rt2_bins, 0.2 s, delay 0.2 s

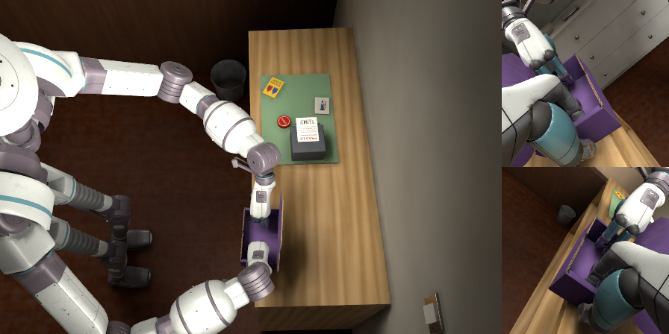R 677 -238 827, 10 -7 -99, 10 99 -6, 4, tips 21 47 151, 29 71 153, 6 72 152. L 689 -64 822, 9 -1 -100, 9 100 -1, 4, tips 21 -40 153, 30 -64 153, 6 -64 154. Base. Camera 687 -597 2393, -2 42 -91, 100 -2 -3

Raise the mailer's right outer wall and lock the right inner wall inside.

0 129 128 137 127 129 131 255 128 128 128 128 128 128 128 128 128 127 128 139 128 128 130 255 128 128 128 128 128 128 128 128 128 128 128 128
